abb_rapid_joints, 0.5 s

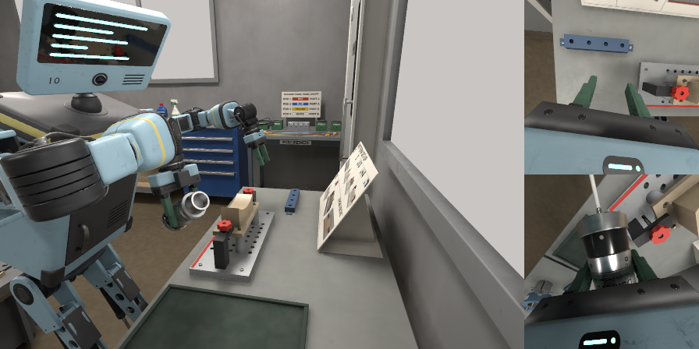R joints 122 25 -88 124 -91 99 -52, 387 -80 188, 25 -12 -96, 48 88 2, 63. L joints 114 84 -83 112 -93 79 19, 473 447 189, 37 -7 -93, -17 -99 1, 52. Torso joints 451. Base. Camera 714 -667 508, -21 93 -32, 98 21 -2
T_ROB_R: MoveAbsJ [122.3,24.7,-88.3,124.4,-91.3,98.6,-52.1], vmax, fine, tool0;
T_ROB_R: g_MoveTo 62.9;
T_ROB_L: MoveAbsJ [114.1,83.5,-82.7,111.8,-92.7,78.5,19.2], vmax, fine, tool0;
T_ROB_L: g_MoveTo 51.6;
Set_torso [450.8];
Set_base [0.0,0.0,0.0];

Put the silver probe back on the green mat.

T_ROB_R: MoveAbsJ [114.4,39.2,-87.9,123.4,-86.9,92.1,-40.7], vmax, fine, tool0;
T_ROB_R: g_MoveTo 52.8;
T_ROB_L: MoveAbsJ [114.0,83.6,-82.9,111.9,-92.8,78.4,19.2], vmax, fine, tool0;
Set_torso [452.0];
Set_base [0.1,0.0,0.0];
